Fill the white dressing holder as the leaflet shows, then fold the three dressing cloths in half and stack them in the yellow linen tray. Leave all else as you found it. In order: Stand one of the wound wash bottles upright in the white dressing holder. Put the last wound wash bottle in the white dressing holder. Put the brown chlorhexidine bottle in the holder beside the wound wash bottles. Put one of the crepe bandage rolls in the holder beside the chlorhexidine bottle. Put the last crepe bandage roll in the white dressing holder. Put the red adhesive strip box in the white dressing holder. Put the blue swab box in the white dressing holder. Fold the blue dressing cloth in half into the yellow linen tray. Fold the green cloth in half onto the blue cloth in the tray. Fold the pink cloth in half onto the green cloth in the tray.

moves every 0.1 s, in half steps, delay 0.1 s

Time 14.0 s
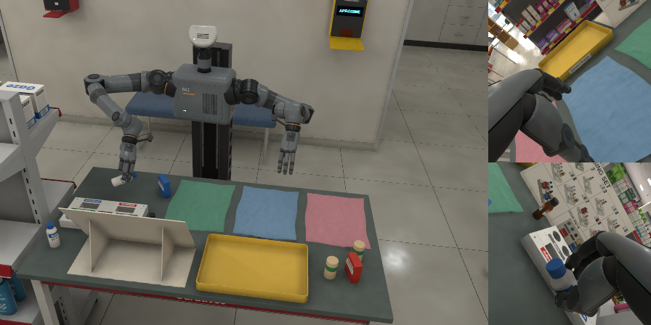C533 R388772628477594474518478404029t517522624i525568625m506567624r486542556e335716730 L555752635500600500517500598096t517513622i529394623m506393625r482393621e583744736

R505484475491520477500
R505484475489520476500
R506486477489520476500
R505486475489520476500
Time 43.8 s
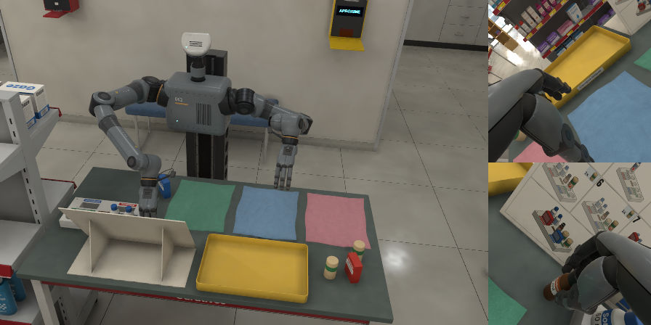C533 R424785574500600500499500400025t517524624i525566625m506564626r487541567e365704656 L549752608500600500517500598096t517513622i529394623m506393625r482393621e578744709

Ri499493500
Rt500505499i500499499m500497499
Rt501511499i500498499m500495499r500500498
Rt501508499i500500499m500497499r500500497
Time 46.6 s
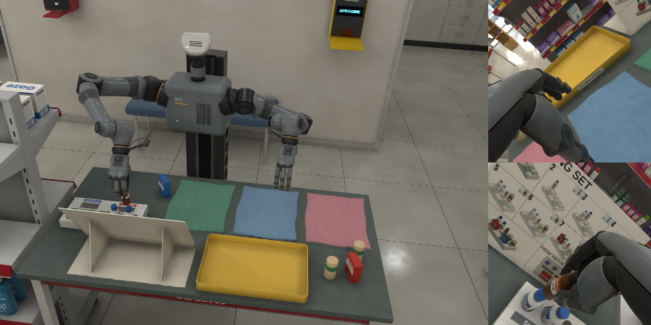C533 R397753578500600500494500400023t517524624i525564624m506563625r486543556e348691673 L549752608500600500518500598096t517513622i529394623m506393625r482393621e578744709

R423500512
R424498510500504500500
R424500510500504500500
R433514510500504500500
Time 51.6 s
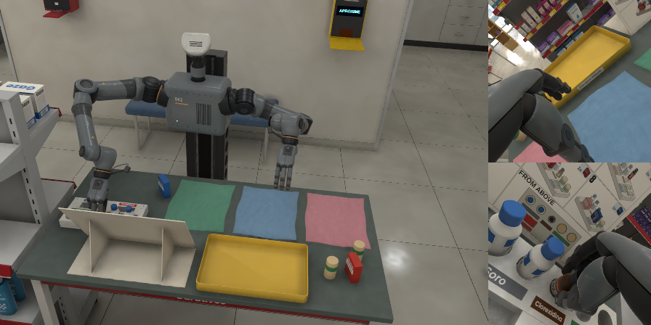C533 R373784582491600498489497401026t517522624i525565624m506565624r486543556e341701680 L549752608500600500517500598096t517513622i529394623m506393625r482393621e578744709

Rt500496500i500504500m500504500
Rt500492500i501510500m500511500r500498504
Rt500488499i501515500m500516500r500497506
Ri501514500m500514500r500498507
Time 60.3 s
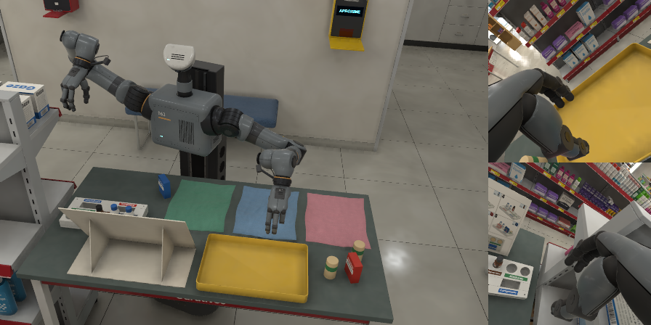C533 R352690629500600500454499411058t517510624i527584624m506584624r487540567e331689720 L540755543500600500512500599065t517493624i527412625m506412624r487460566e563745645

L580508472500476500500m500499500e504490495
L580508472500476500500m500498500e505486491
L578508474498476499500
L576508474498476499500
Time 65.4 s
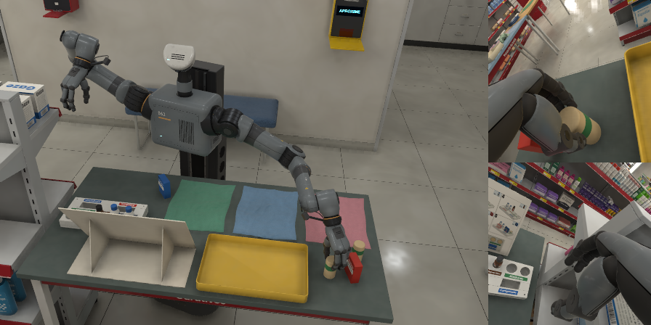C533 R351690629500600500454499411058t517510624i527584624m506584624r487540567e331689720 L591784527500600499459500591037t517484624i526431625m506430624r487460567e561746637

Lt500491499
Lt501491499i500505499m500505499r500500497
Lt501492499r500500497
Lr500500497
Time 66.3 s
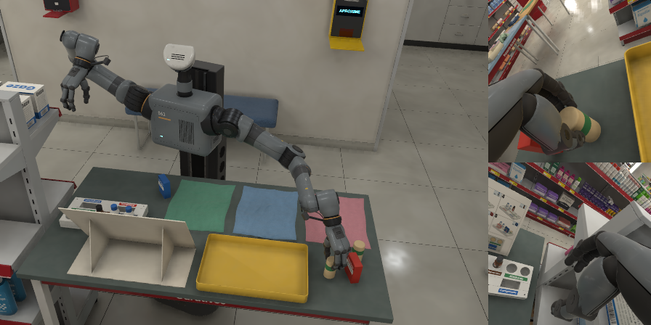C533 R352690629500600500454499411058t517510624i527584624m506584624r487540567e331689720 L591784527500600499459500591031t517480624i525432624m506432624r487460559e561746637

L500476500t500492499i500505500m500505499r500499498
L500458500
L497440500
L489424501
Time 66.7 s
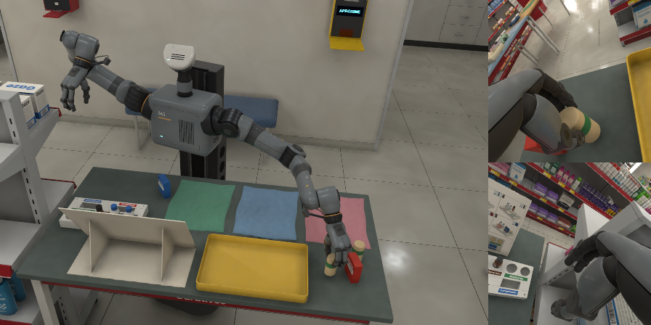C533 R352690629500600500454499411058t517510624i527584624m506584624r487540567e331689720 L591779527500600499459500591030t517479624i525433625m506433625r487458557e562745636

L476412504502502501500
L451420506503508500500e510472500
L420448509501514498500e507488511
L402474513500518500500e503504515
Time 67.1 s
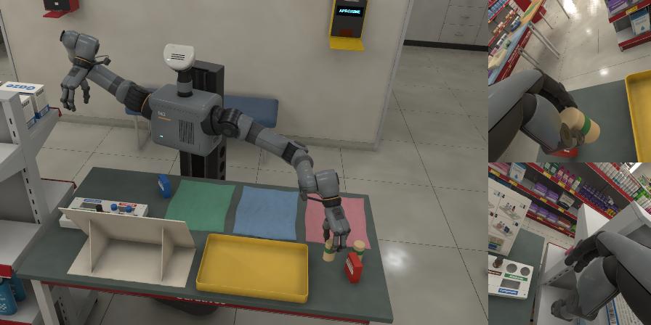C533 R352690629500600500454499411058t517510624i527584624m506584624r487540567e331689720 L586762527500600500461500592029t517479624i525434625m506434624r487458556e564739636

L395486515502518501500
L392492515502518501500
L393494514502518501500
L393494514502518501500
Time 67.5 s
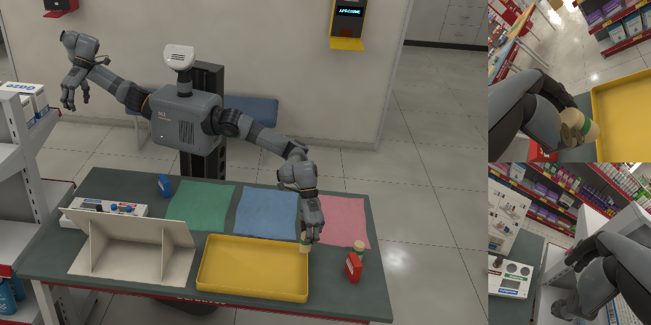C533 R352690629500600500454499411058t517510624i527584624m506584624r487540567e331689720 L564757530500600500473500596028t517479624i525434625m506434624r487458556e564741638

L391492514502520501500
L393490514500520503500e499494492
L395492515500518503500t502491499i500505499m500505499r500499500e500488487
L395492515502518501500
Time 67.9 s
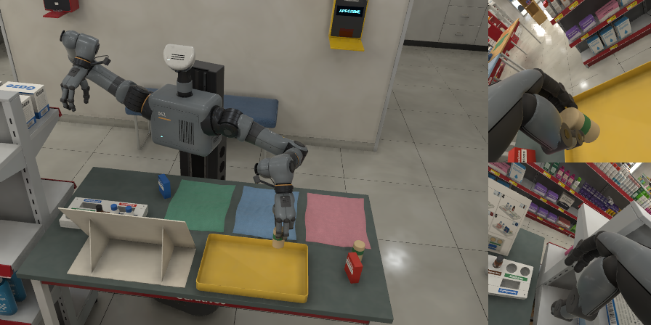C533 R351690629499600500454499411058t517510624i527584624m506584624r487540567e331689720 L540755533500600500487500599028t517479624i525434625m506434624r487458556e564741637

L395492515502518501500
L395490515502518501500
L395492518500518500500
L397494519500518500500
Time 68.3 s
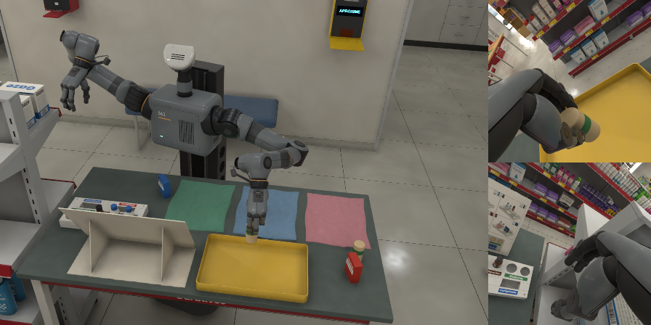C533 R351690629500600500454499411058t517510624i527584624m506584624r487540567e331689720 L517753536500600500501500600027t518478624i525435625m506435625r486457556e563738632

L395494520500518503500
L397494522500518503500e492466460
L399494523502518501500
L399494526502518501500t500492499
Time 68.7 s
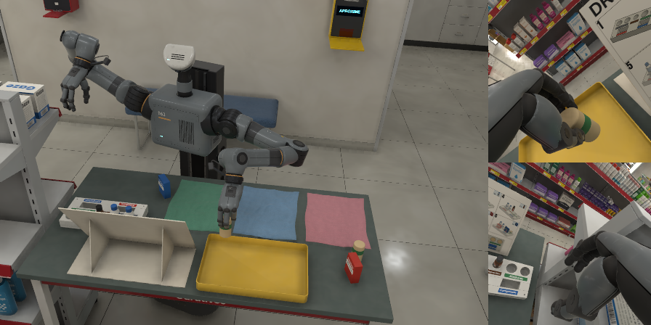C533 R352690629499600500454499411058t517510624i527584624m506584624r487540567e331689720 L491751541501600500516500599026t518478624i525435625m506435625r486457556e561729620

L399496526500518503500
L399498529500520503500
L398498530500520503500
L398496530499520502500
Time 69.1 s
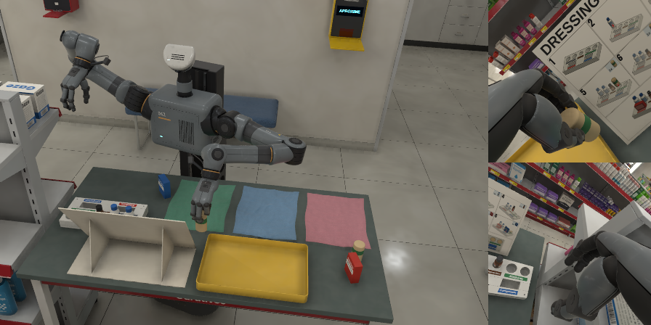C533 R351690629499600500454499411058t517510624i527584624m506584624r487540567e331689720 L471750546501600500528500596026t517478624i525435625m506435625r486457556e557724612

L399498531499520502500
L398500533502520501500
L400500534502518501500
L398498536500518503500
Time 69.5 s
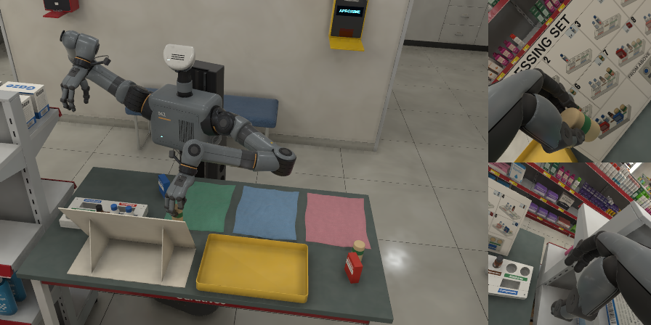C533 R352690629499600500454499411058t517510624i527584624m506584624r487540567e331689720 L449750553501600500543500590026t517478624i525435625m506435625r486457556e545728597

L398500536500520503500
L400500534500520500500
L400500534500520500500
L400500534500520503500
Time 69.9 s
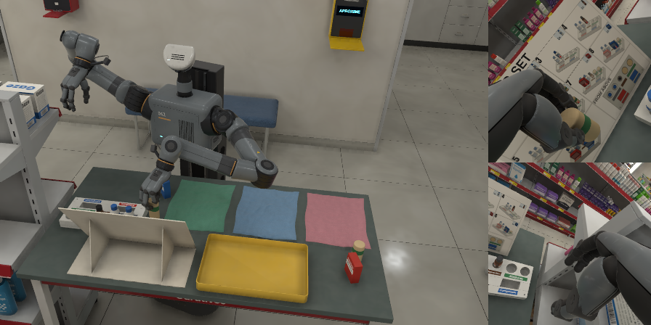C533 R352690629499600500454499411058t517510624i527584624m506584624r487540567e331689720 L426750561501600500555499583026t517478624i525435625m506435625r486457556e526734586

L401500533500518503500
L400500534499518502500
L400500534499518502500
L400502534502518501500t499492498e414492489
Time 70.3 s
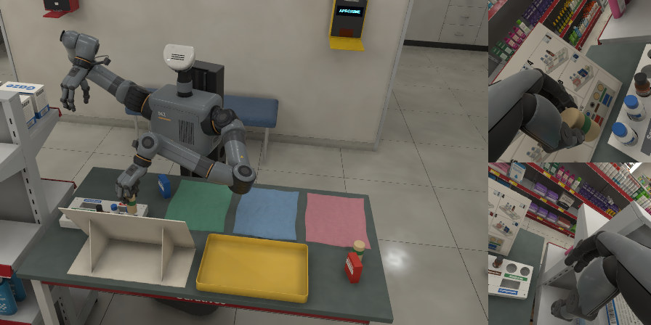C533 R351690629499600500454499411058t517510624i527584624m506584624r487540567e331689720 L404750568501600500567500575026t517478624i525435625m506435625r486457556e506735579

L400502534502518501500e414488494
L400502534500516503500e415488500
L400502534500516503500
L399502531500518503500
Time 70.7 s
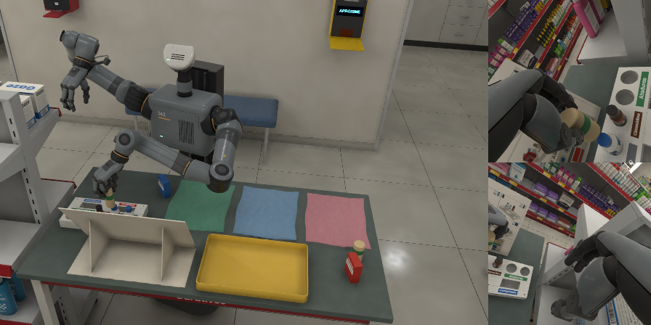C533 R351690629499600500454499411058t517510624i527584624m506584624r487540567e331689720 L381751576501600500576499565026t516478624i525435625m506435625r486457556e486733578

L399500531500518503500
L416520527500514503500
L444552518500510503500t502492499
L471572510500506503500
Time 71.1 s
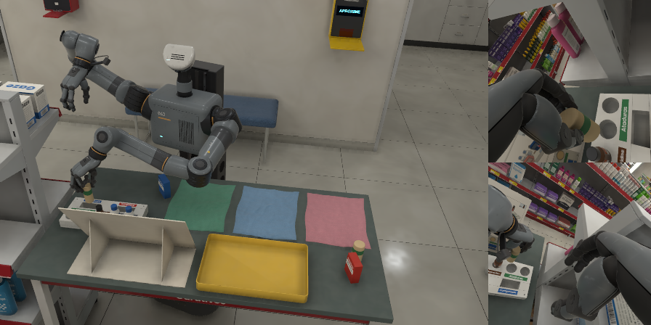C533 R351690629499600500454499411058t517510624i527584624m506584624r487540567e331689720 L360753584501600500584499555026t516478624i525435625m506435625r486457556e468730581

L494576501
L505566497e516526503
L507550498
L503530500
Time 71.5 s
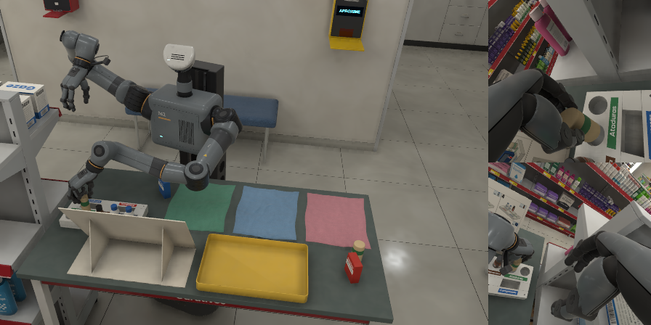C533 R351690629500600500454499411058t517510624i527584624m506584624r487540567e331689720 L357768585500600500585500552026t517478624i525435625m506435625r486457556e468737584

hold
hold
hold
hold
hold
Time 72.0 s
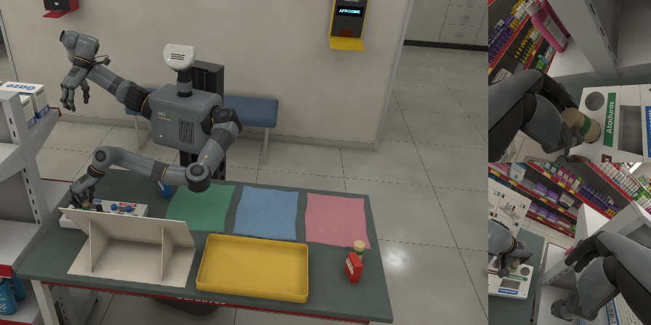C533 R351690629500600500454499411058t517510624i527584624m506584624r487540567e331688720 L357772585500600500585500552026t517478624i525435625m506435625r486457556e468738584

hold
L501500498
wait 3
L498500499t500493499i500503499m500503499
L497500497t500494499r500500501
L495500496
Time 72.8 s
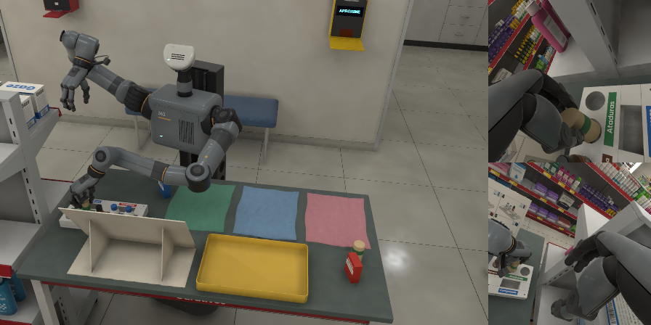C533 R351690629500600500454499411058t517510624i527584624m506584624r487540567e331688720 L357772584500600500585500552026t517478624i525435625m506435625r486457556e469739584

L494502495r500501502
L495506496t500495499m500502499
L498510499i500502499
L500512500r500500501
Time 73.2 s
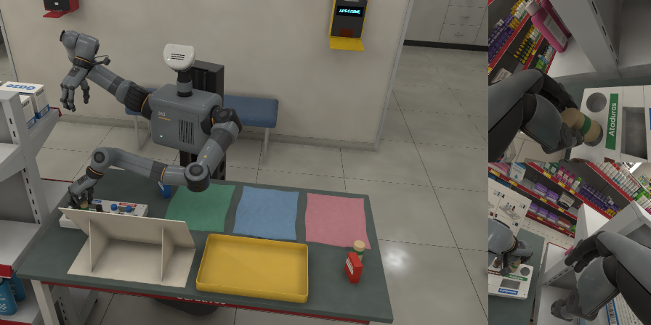C533 R351690629500600500454499411058t517510624i527584624m506584624r487540567e331688720 L356773583500600500585500552027t517478624i525435625m506435625r487458558e468738584

L500512500
L502510501t501495499
L502510501r500501501
L500510500
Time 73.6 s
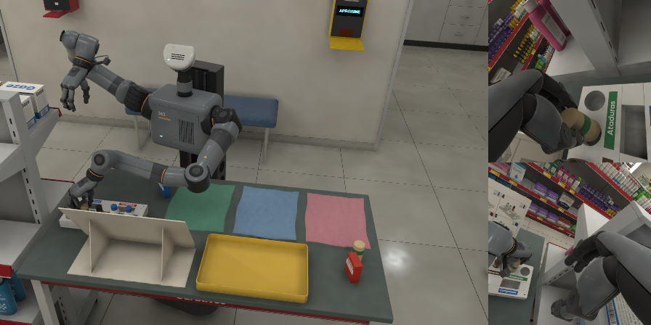C533 R351690629500600500454499411058t517510624i527584624m506584624r487540567e331688720 L356775583500600500585500552027t517478624i525435624m506435625r487458559e468740585

L500512500
L500512500
L500510500
L500510500
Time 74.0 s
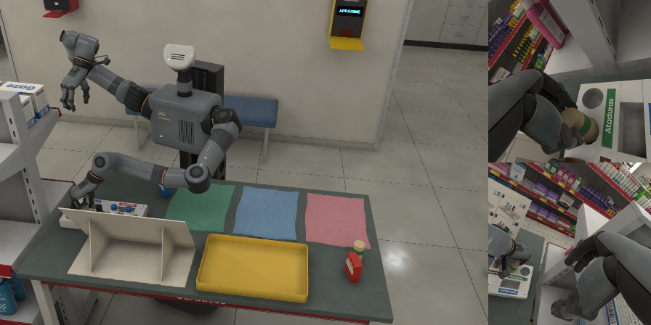C533 R351690629500600500454499411058t517510624i527584624m506584624r487540567e331688720 L356778583500600500585500552027t517479624i525435624m506435625r487459560e468741585

L502512501
L502512501
L500508500
L500506500
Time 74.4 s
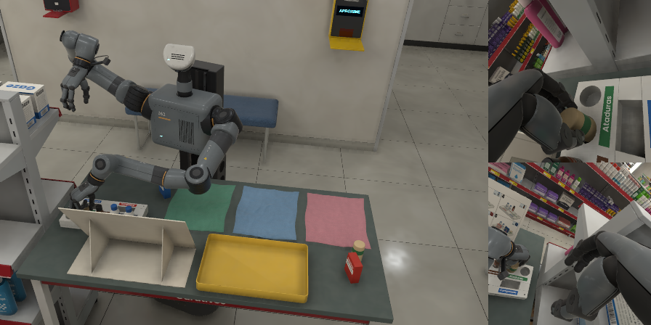C533 R351690629500600500454499411058t517510624i527584624m506584624r487540567e331688720 L356780583500600500585500552028t517479624i525435624m506435625r487459560e468742585

L501506498
L500500500
L501498498
hold
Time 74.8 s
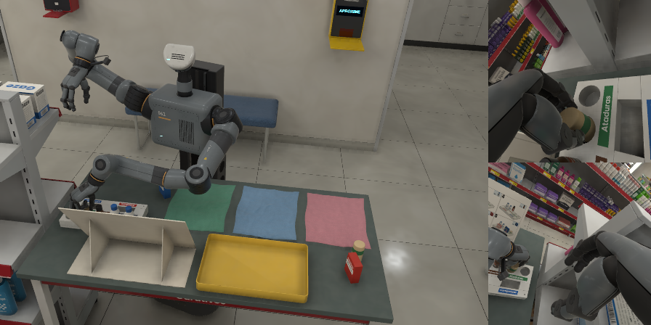C533 R352690629500600500454499411058t517510624i527584624m506584624r487540567e331688720 L356781584500600500585500552028t517479624i525435624m506435624r487459560e468742586

hold
L500500500
hold
Lt500496499i500502500
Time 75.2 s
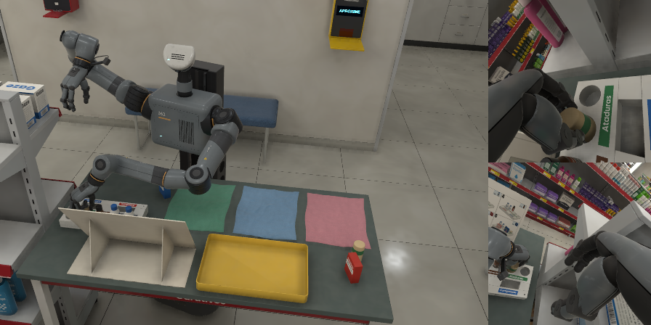C533 R351690629500600500454499411058t517510624i527584624m506584624r487540567e331688720 L356781583500600500585500552028t517479624i525435624m506435624r487459560e468742585

L501500498t500499500i500501500m500501500
Lt500501500i500499500m500499500
Lt500501500m500498500
Lt500502500i500498500m500498500
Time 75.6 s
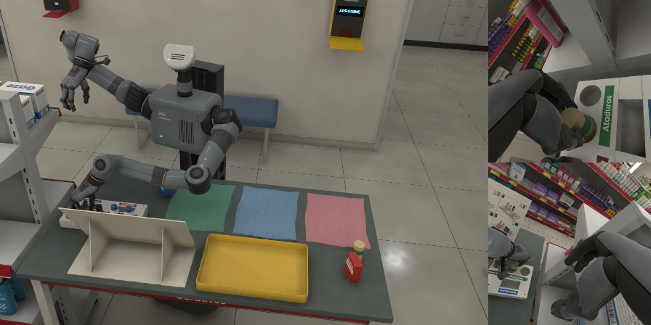C533 R351690629500600500454499411058t517510624i527584624m506584624r487540567e331688720 L356780583500600500585500552030t517480624i525434624m506434625r487459560e468742585

Lt500502500i500497500m500497500
Lt500505500i501492500m500493500r500500501
Lt500509500i501487500m500486500r500501504
Lt500512500i501485500m500484500r500501505
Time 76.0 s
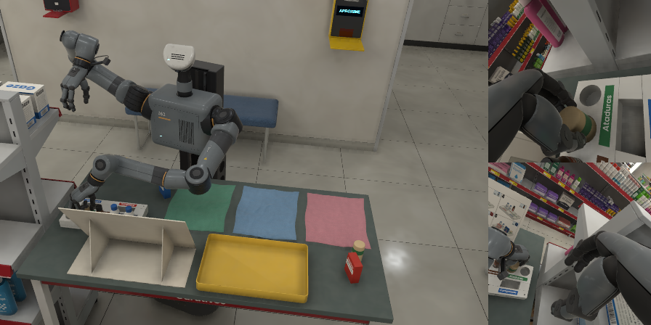C533 R351690629500600500454499411058t517510624i527584624m506584624r487540567e331688720 L356781583500600500585500552039t517484624i526428625m506428625r487459560e468742585

Lt500508500m500489500r500501505
Lt500502500r500500503
hold
L500496500t500499500
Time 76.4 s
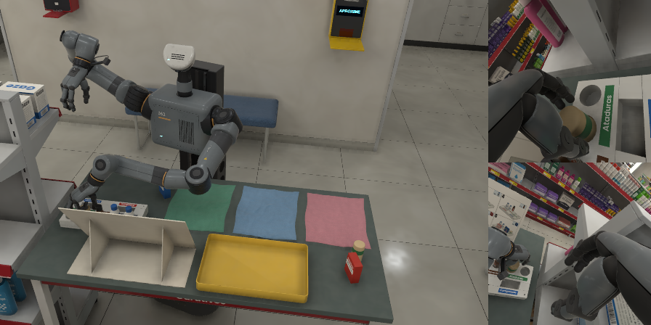C533 R351690629500600500454499411058t517510624i527584624m506584624r487540567e331688720 L356781583500600500585500552061t517492624i527415625m506415625r487460566e468742585

L500476500
L500450500
L503422500
L510406498
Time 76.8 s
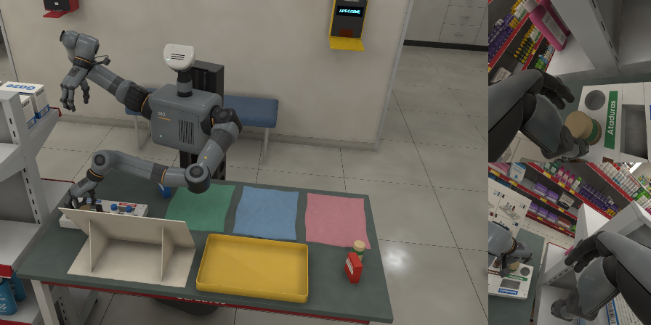C533 R351690629500600500454499411058t517510624i527584624m506584624r487540567e331688720 L356773583500600500585500552060t517492624i527415624m506415625r487460566e468740585

L539416488500494500500
L572440479498488499500
L592466472500484497500e573494477
L602484470501482498500
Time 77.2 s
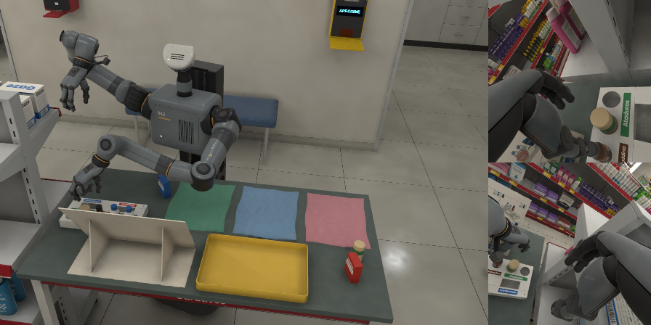C533 R351690629500600500454499411058t517510624i527584624m506584624r487540567e331689720 L367757580500600499582501557060t517492624i527415624m506415625r487460566e473735581

L605492470501482498500
L605494470501482498500
L605494470501482498500
L608494469500482497500
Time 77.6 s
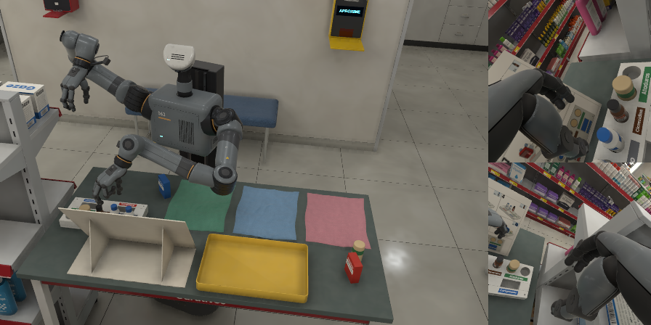C533 R351690629500600500454499411058t517510624i527584624m506584624r487540567e331689720 L389754573499600500573501568060t517492624i527415624m506415625r487460566e492736578

L608494469500484497500e596494512
L605496470501482498500
L605496470501480498500
L607498471500480497500
